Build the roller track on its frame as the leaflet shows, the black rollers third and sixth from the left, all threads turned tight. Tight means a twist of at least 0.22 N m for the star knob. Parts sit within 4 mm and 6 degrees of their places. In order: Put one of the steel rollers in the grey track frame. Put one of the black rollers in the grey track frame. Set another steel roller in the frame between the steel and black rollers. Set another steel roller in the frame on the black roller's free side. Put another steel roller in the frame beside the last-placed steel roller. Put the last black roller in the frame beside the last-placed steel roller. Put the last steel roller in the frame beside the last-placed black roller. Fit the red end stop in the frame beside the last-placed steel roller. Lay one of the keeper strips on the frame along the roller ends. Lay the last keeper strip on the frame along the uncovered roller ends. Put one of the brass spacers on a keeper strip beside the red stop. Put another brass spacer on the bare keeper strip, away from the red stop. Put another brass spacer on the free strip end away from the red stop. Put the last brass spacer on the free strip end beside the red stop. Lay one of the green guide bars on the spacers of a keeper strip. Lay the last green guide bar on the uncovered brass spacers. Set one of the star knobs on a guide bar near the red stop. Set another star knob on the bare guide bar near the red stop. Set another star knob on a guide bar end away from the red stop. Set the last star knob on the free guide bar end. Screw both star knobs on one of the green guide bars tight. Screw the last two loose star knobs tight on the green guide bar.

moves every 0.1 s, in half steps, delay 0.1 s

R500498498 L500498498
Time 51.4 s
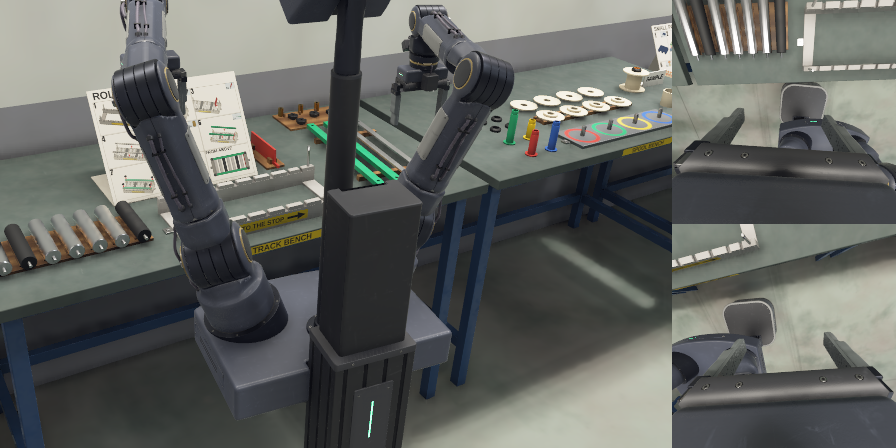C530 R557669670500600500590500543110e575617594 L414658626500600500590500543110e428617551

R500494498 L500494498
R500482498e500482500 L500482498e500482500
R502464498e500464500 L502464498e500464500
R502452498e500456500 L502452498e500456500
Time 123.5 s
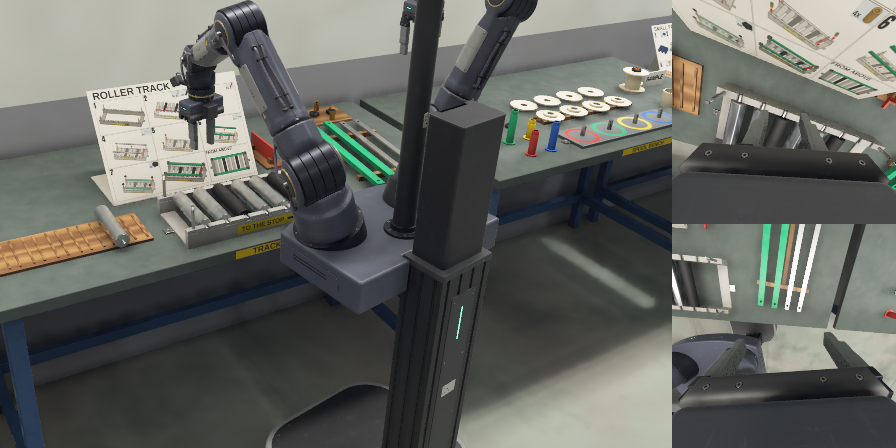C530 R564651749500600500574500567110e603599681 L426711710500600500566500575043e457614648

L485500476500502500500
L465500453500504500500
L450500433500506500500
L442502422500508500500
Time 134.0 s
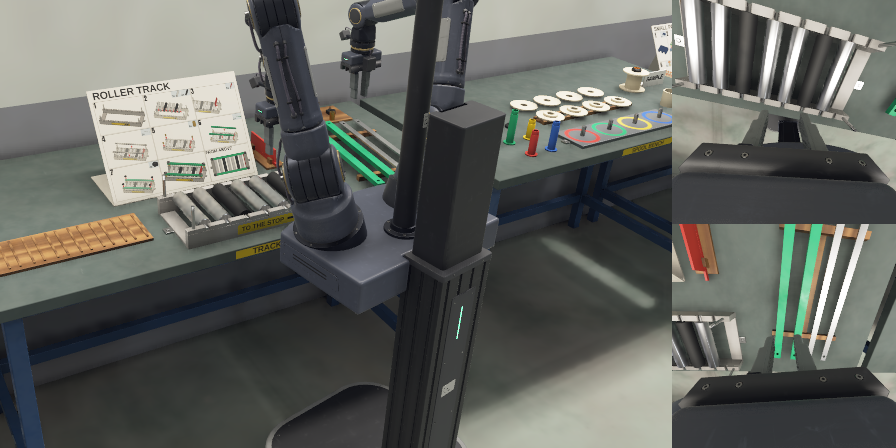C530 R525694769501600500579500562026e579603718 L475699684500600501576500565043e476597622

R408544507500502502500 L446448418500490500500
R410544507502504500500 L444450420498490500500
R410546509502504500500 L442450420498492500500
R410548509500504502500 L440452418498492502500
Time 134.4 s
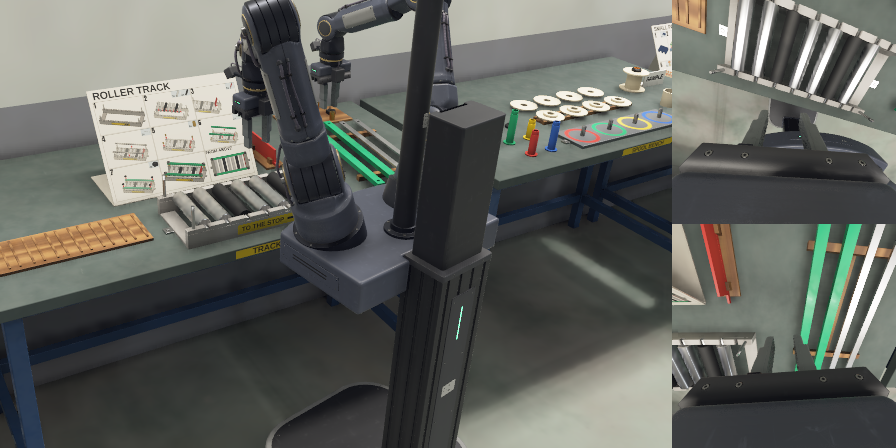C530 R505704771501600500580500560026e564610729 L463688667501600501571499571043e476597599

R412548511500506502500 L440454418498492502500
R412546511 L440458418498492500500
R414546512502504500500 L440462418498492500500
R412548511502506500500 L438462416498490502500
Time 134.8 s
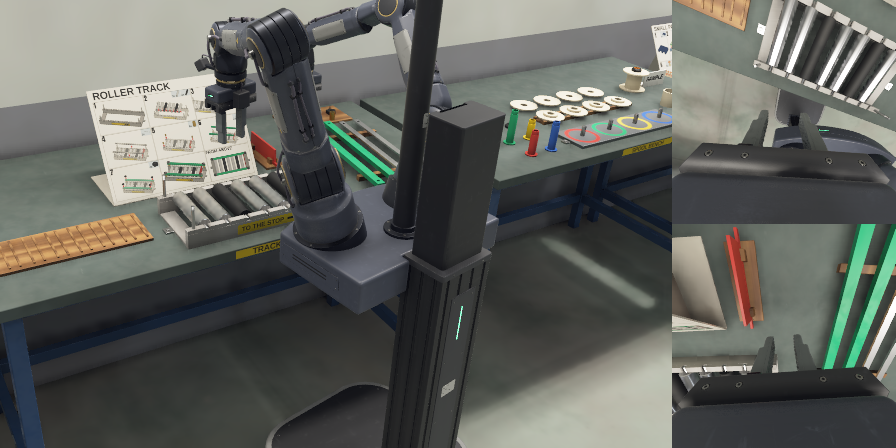C530 R484714774500600499582500557026e547621736 L450678650501600501566499575043e481601581

R410550511 L436466414498488502500
R416546512500504502500 L436472416498488500500
R432538510500504502500 L434478416498486500500
R452528507 L433482412498484500500
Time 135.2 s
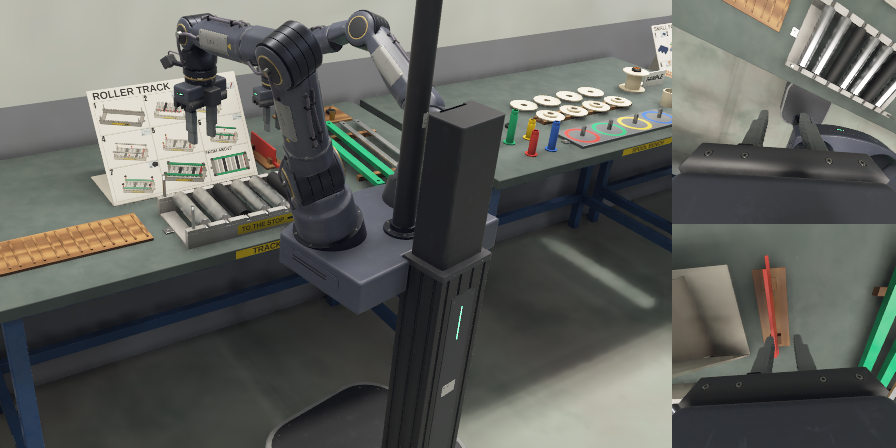C530 R465725776501600499584500554026e529637738 L436672631501600501560499580043e486604572

R476512503502502502500 L435484412498484502500
L438486416498484502500e502498504
R502498500 L450490431500486502500
L463492451500490502500
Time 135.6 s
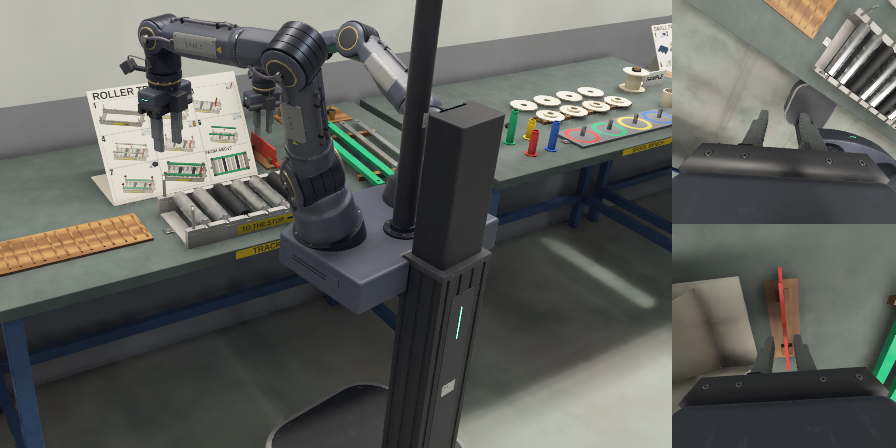C530 R460728777500600500585500553026e523644738 L421669611501600501549499587043e488604572

L481494473
L494496492498498500500
hold
hold
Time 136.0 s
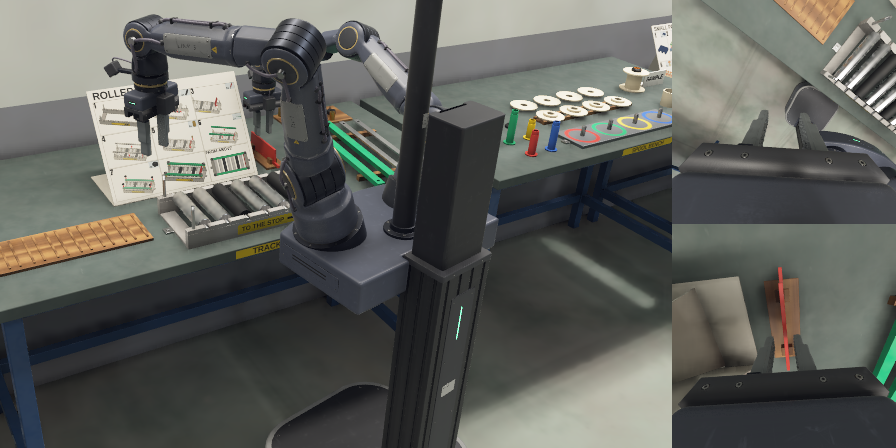C530 R460728777500600500585500553026e523644738 L418668608501600500547499589043e488603573

hold
hold
R504498500 L506500502
R504498502
hold
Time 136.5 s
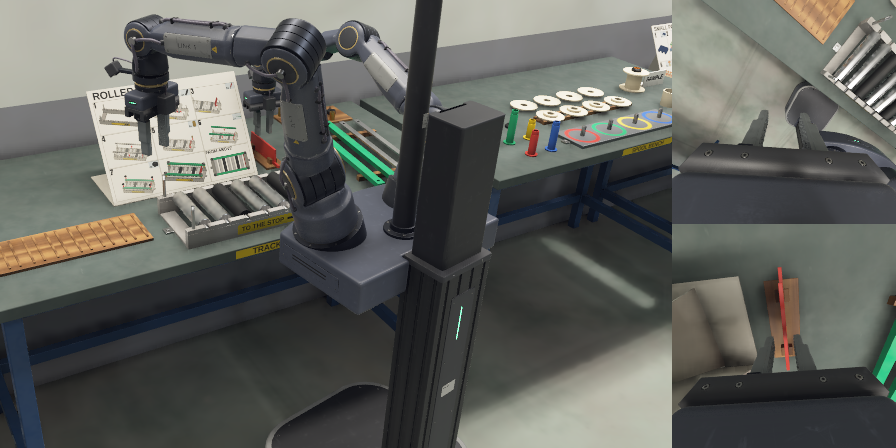C530 R460728777500600500585500553026e524644738 L418668608500600500547500589043e488603573

L504498500
hold
hold
R504520500
R504540500
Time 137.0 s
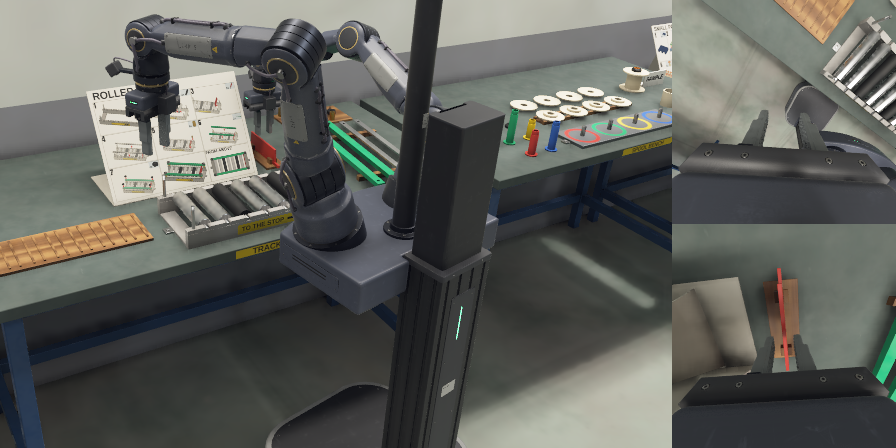C530 R460729777500600500585500553026e523645738 L418668608500600500547500589043e488603573

R504544500
R502534500
R502518500
hold
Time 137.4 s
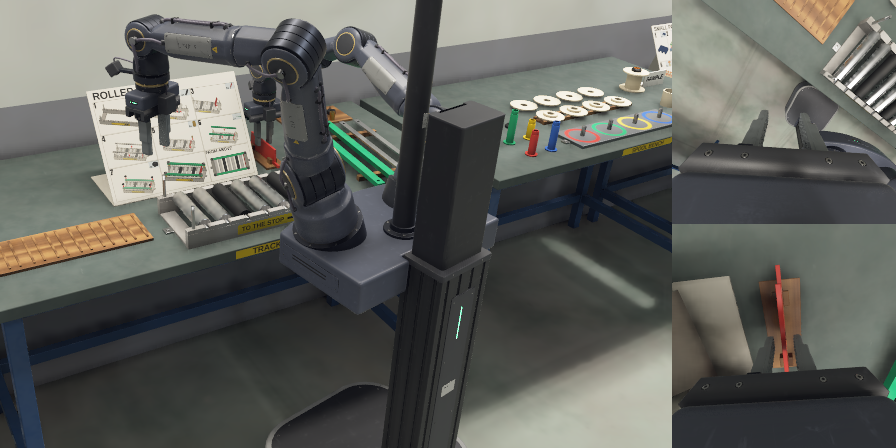C530 R460737777500600500585500553026e522648739 L418668608500600500547500589043e488603573

hold
R502498500500500500474
hold
hold
hold
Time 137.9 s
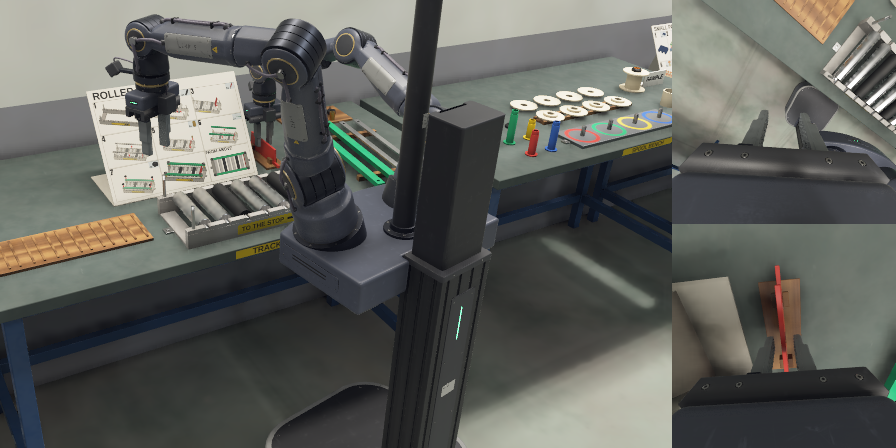C530 R460737778500600500585500553014e522649739 L418668608500600500547500589043e488603573

hold
hold
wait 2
R504478498
R510454498
